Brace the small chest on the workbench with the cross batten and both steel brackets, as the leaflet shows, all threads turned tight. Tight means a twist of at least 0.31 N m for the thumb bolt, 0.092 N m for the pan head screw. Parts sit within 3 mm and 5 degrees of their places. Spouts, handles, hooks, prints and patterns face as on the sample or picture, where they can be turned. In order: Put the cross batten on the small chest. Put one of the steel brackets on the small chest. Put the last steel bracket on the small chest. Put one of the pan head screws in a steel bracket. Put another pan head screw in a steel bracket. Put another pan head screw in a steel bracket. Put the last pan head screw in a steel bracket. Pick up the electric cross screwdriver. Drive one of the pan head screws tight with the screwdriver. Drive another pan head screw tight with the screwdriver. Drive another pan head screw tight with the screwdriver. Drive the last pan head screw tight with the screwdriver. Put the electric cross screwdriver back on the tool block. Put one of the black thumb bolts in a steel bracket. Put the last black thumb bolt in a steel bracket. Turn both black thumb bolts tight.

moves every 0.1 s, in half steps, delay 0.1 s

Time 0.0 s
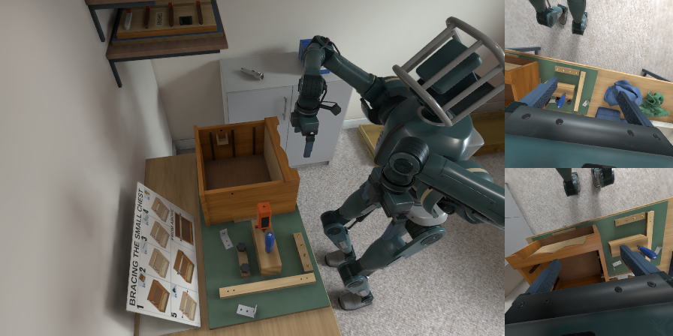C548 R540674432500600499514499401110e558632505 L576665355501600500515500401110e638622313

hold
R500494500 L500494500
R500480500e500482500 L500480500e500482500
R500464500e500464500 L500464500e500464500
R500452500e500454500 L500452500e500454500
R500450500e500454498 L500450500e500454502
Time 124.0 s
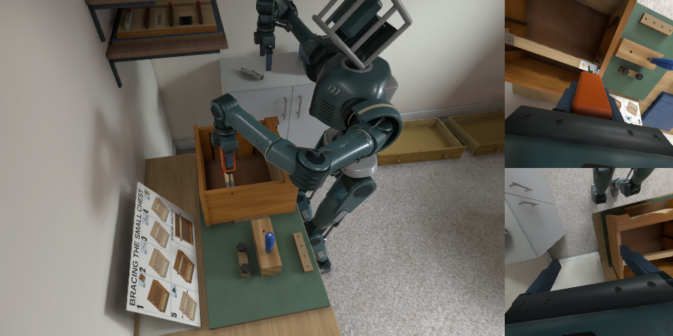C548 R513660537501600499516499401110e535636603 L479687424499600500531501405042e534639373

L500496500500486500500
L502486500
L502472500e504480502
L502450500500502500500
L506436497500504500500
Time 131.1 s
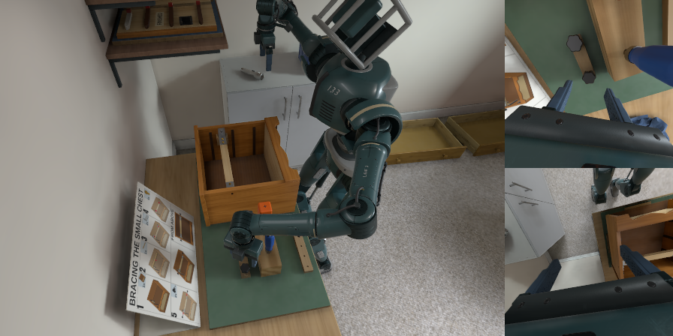C548 R513660537500600499516499401110e535636603 L493738360500600501593500462060e563660351

L500518500
L500510500
hold
hold
hold
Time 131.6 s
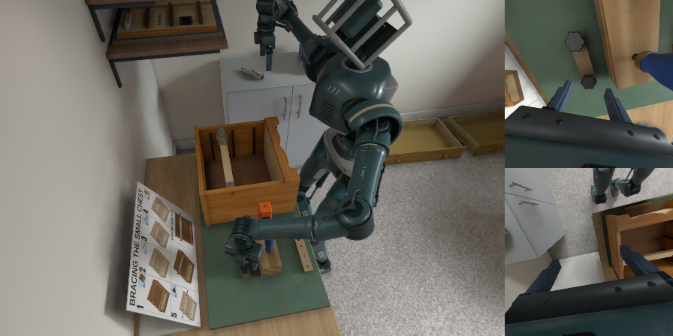C548 R513660537500600499516499401110e535636603 L493744360500600501594500466060e562662352

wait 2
L500500500500494500484
L500504500500486500500
L500508500500474502500
L500512502500466502500
L500514502500466500500
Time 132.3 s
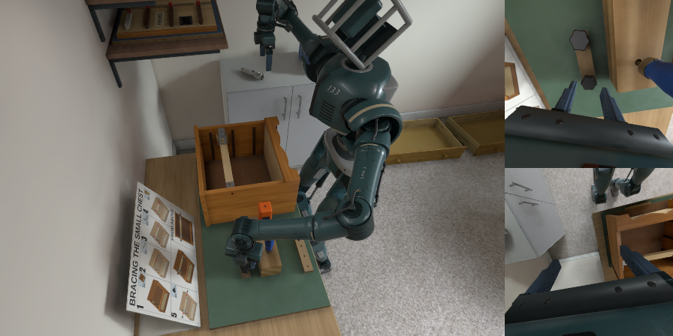C548 R513660537500600499516499401110e535636603 L493745360500600501598501479044e562662352

L500518500500472500500
L500528500500484500500
L500538500500494500500
L500536500
L500526500
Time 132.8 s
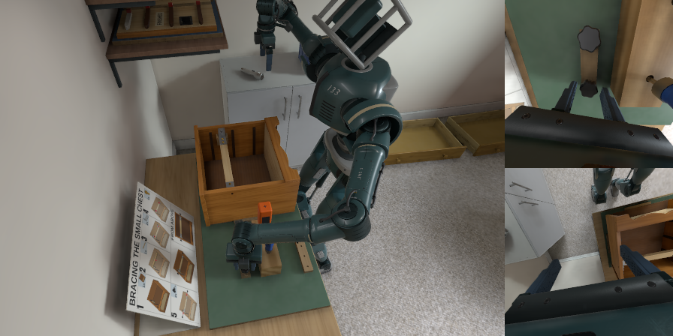C548 R513660537500600499516499401110e535636603 L493752360500600501600500496044e561665352

L500516500
L500508500
hold
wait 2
L500500500500500500497
hold
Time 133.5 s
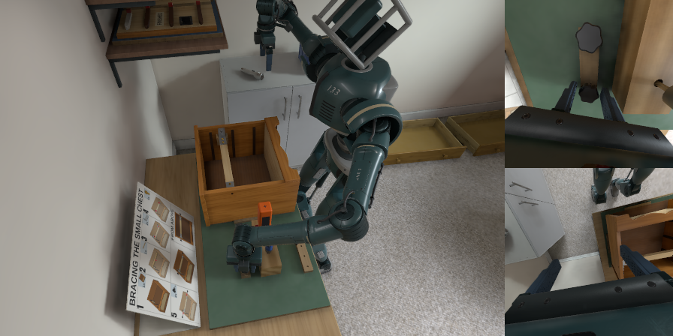C548 R513660537500600499516499401110e535636603 L493755360500600501600500496044e560666353

hold
L500500500500500500497
hold
L500500500500500500497
hold
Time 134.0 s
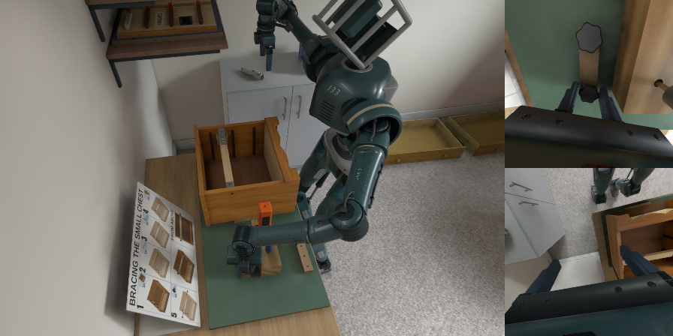C548 R513660537500600499516499401110e535636603 L493755360500600501600500496038e560666353

L500500500500500500497
hold
L500500500500500500497
hold
L500500500500500500497
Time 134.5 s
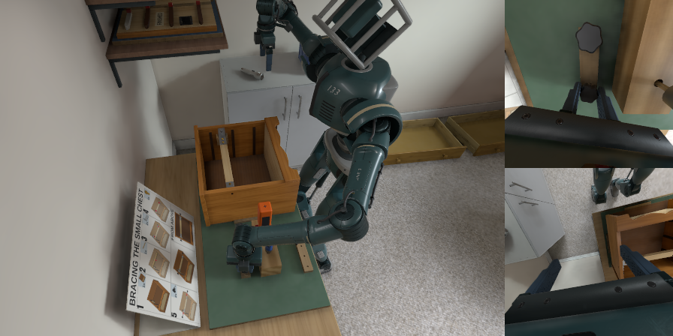C548 R513660537500600499516499401110e535636603 L493755360500600501600500496030e560666353

hold
L500500500500500500497
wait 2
L500488500
L500476500
L500462500
L500450500
L500430500
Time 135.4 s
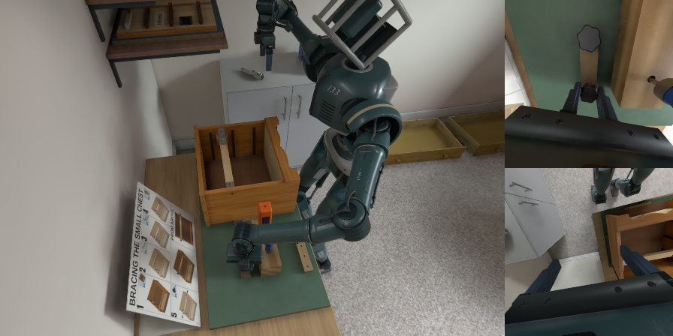C548 R513660537500600499516499401110e535636603 L493751360500600501600500496029e561664352

L500412502e517464490
L501400504e519462490
L503394504e519462490
L505392505
L509392509
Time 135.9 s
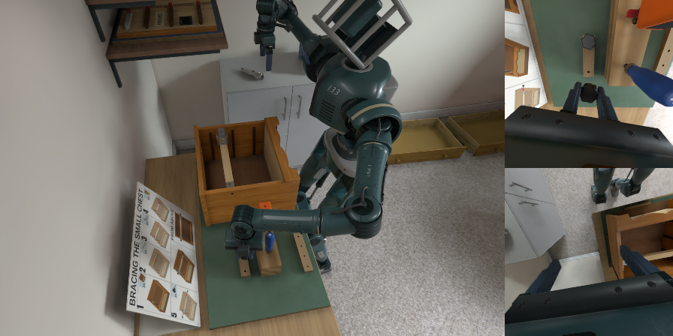C548 R513660537500600499516499401110e535636603 L493728361499600501600501496029e566656350

L512394514
L516396518
L525404529
L533416539
L544430552
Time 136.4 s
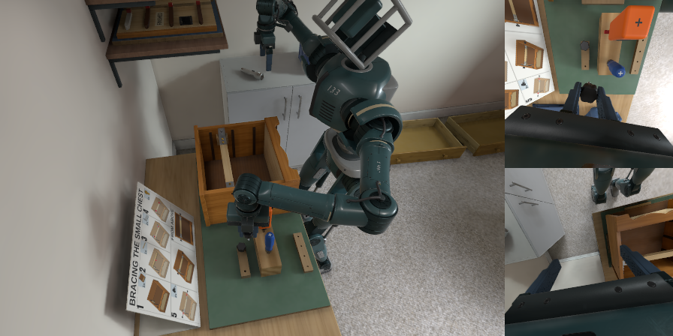C548 R513660537501600499516499401110e535636603 L497700365499600500600501496029e570649349

L551444561
L549470561
L538496551
L522516533
L510522515
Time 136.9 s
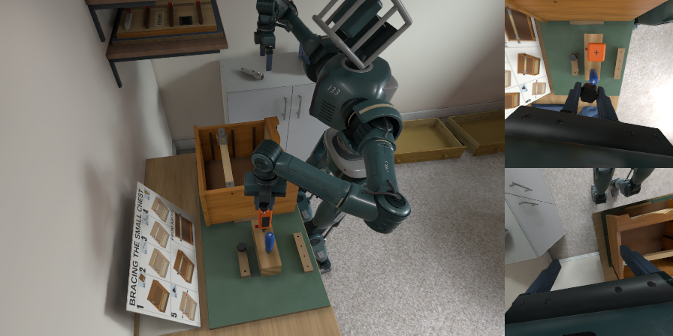C548 R513660537500600499516499401110e535636603 L508688379500600500600500496029e575647348

L503518504
L500510502
L500504500
hold
hold
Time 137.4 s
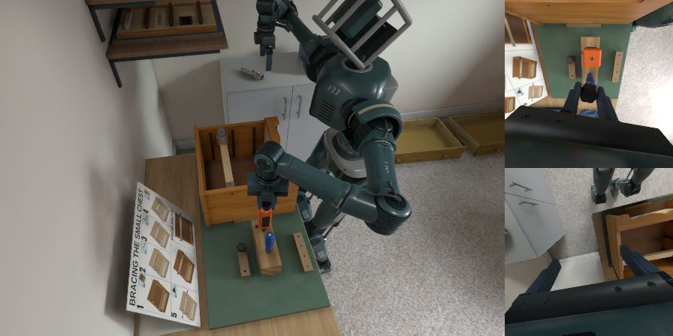C548 R513660537500600499516499401110e535636603 L510692381500600501600500496029e576648347

hold
B500502501
B500506505
B500512511
B500518517
B500524522
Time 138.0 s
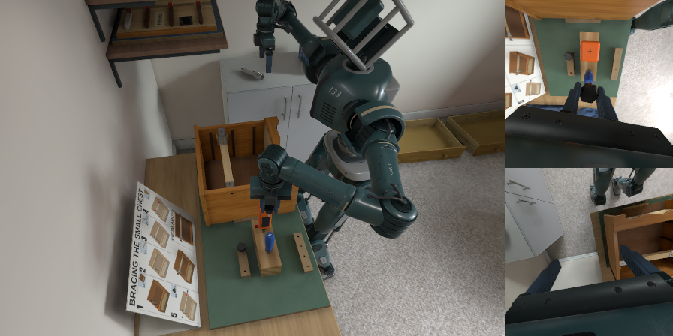C548 R512660533501600499518499402110e534636600 L513692377500600501600500498029e578648345

B500529526
B500533529
B500535532
B500536533
B500536533
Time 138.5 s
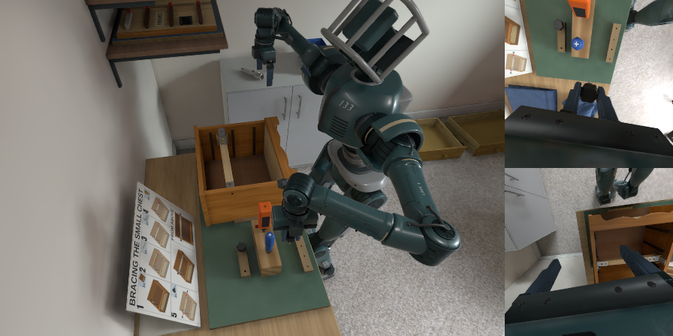C548 R511660508501600499529499404110e526636578 L527692352500600501600500508029e595648329

B500535532
B500532530
B500529527
B500524522
B500519517
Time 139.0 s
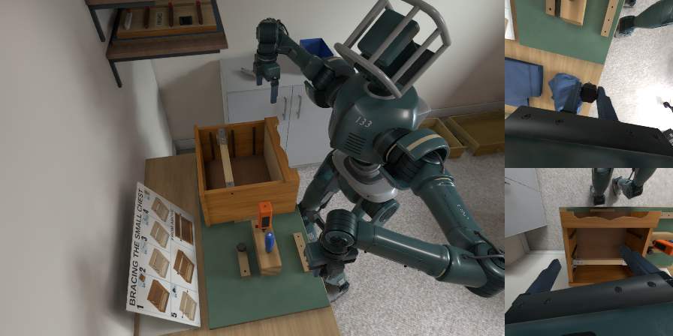C548 R512660481501600500539499408110e519636552 L545692329500600501598500519029e616648313

B500513512
B500507507
hold
hold
hold
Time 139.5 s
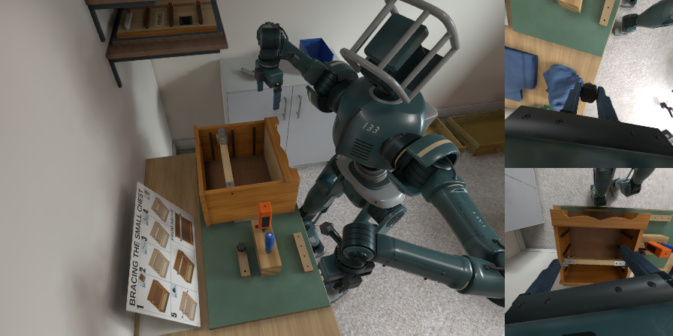C548 R513660474501600500542499409110e517636543 L551692323500600501598500522029e623648308

hold
hold
hold
hold
R499490496500502500460
R496482485500504500460
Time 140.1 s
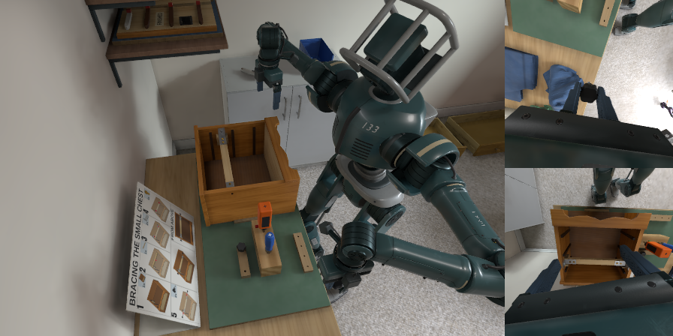C548 R513660475501600500542499409110e517636544 L551692323500600501598500522029e623648308

R489488460500510500460
R482502433500516500460
R477520412500522500460
R474532402500524500464
R472542402500526500500e460474420
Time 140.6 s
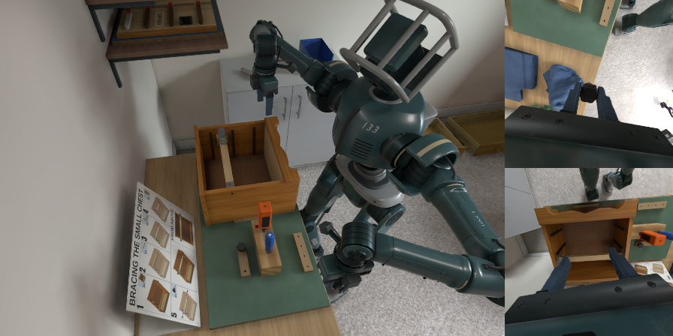C548 R509661459501600500529500404067e510630533 L551692323500600501598500522029e623648308

R472548402500526502500e464480419
R474552404500526502500e466488417
R474556404498526502500e468498415
R474560406498526502500e472504416
R475562408498526500500e475510414
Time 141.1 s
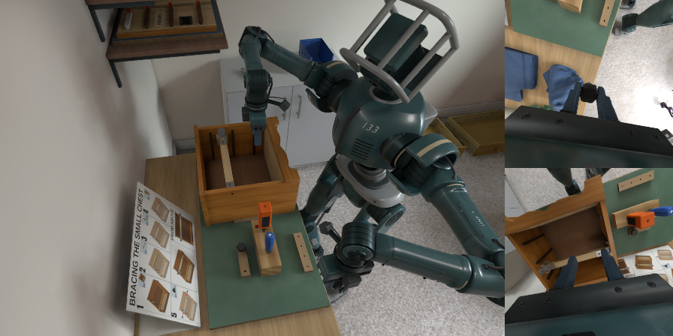C548 R502674434501600500506500400044e500626511 L551692323500600501598500522029e623648308

R477564410500526500500
R477566410500526502500
R477570412498524502500
R477570414498524502500
R478570417500526502500
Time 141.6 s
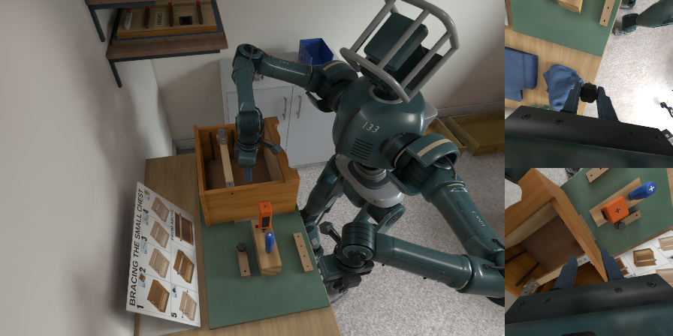C548 R496691410501600500483500401044e495630487 L551692323500600501598500522029e623648308

R479572415500526500500
R478574417498528500500
R478576419498530502500
R479576425498532502500
R483576431500532502500
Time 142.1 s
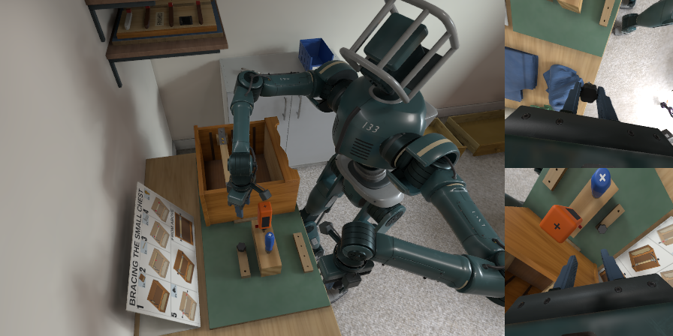C548 R491710388501600500459500409044e496641464 L551692323500600501598500522029e623648308

R486566450500532502500
R492554469498528502500
R494540487498516502500
R496528498500506500500
R500516500500502500500
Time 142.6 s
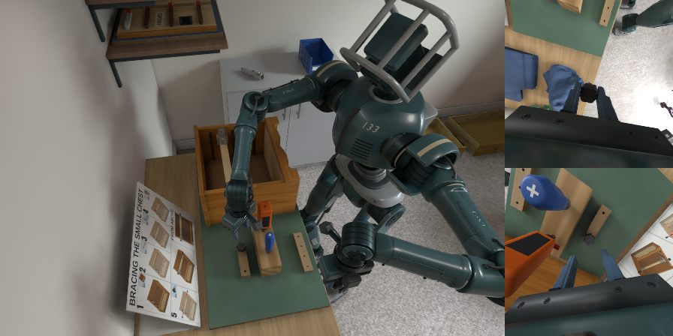C548 R489725379500600500440500420044e501652451 L551692323500600501598500522029e623648308

R500508500
R500504500
hold
hold
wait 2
R500510500e502498496
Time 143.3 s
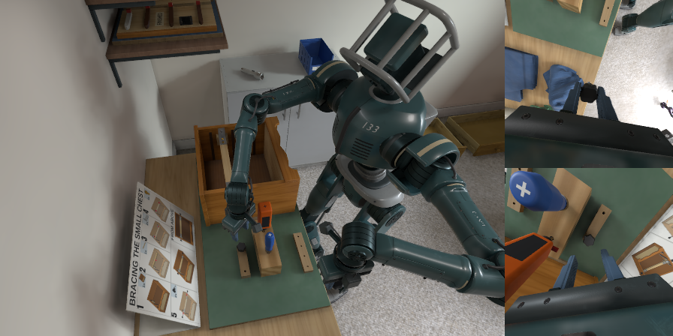C548 R489727379500600500439500421044e501653451 L551692323500600501598500522029e623648308

R500522500
R500542500
R500562500500498500500
R500578498
R500582498
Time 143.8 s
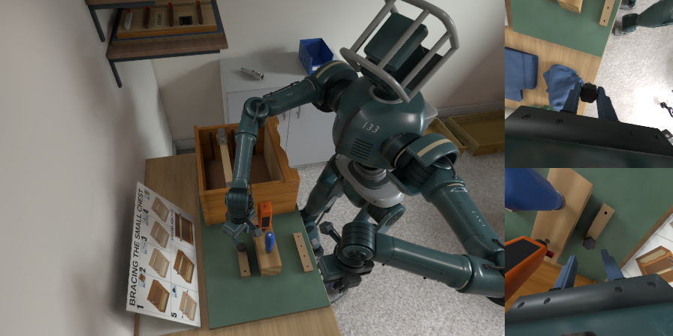C548 R489735379500600500440500420044e502658449 L551692323500600501598500522029e623648308

R500572500
R500556500
R500540500
R500526500
R500514500
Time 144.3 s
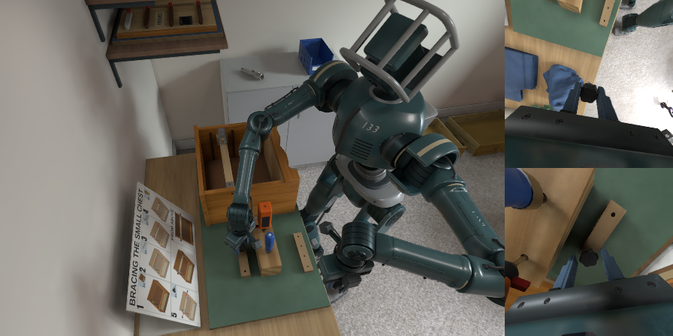C548 R489752378500600500440500420044e505668446 L551692323500600501598500522029e623648308

R500506500
R500502500
hold
hold
R500500500498500500497
hold
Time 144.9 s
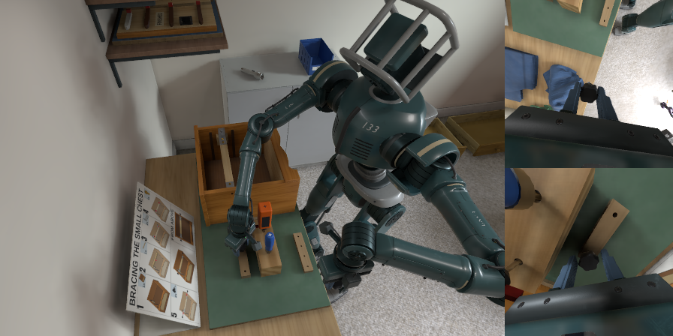C548 R489754378500600500440500420044e506670446 L551692323500600501598500522029e623648308

R500500500500500500497
hold
R500500500500500500497
hold
R500500500500500500497
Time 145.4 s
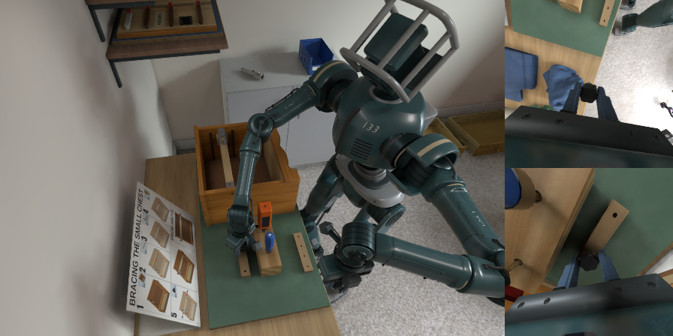C548 R489754378500600499440500420035e506670446 L551692323500600501598500522029e623648308

hold
R500500500500500500497
hold
R500500500500500500497
hold
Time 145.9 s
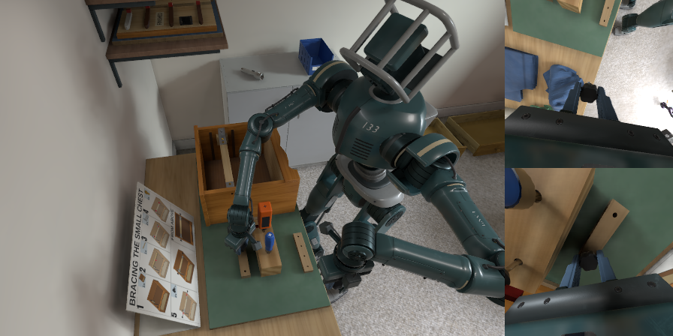C548 R489754378500600499440499420029e506670446 L551692323500600501598500522029e623648308

R500500500500500500497
hold
hold
R500500500500500500497
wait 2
R500488500
R500474500
R500458500
R500444500
R500422500
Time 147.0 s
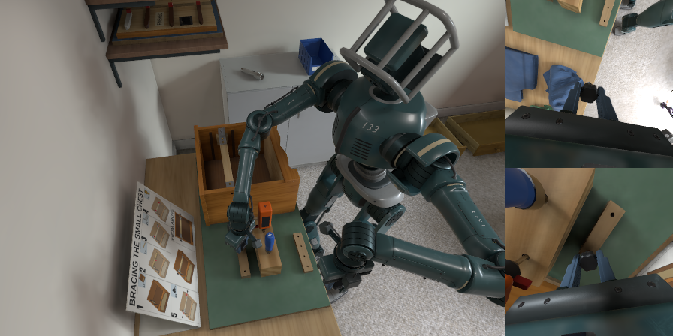C548 R489749378500600499440499420028e504667447 L551692323500600501598500522029e623648308

R502406500
R502394500
R502388498
R504386499
R506386499
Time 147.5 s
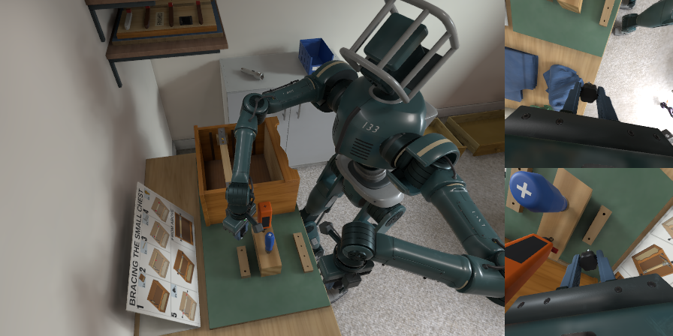C548 R489724378500600499440499420028e501652451 L551692323500600501598500522029e623648308

R510388497e507436505
R513388496
R519392494
R525402493
R535432490
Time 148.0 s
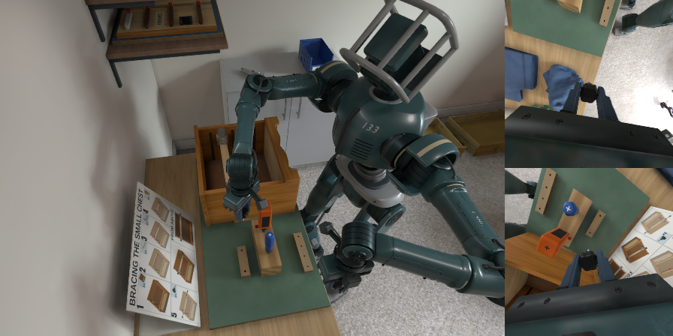C548 R492695378500600499440499420028e503636453 L551692323500600501598500522029e623648308

R546464486
R563496482
R573518477
R569534479
R553544482
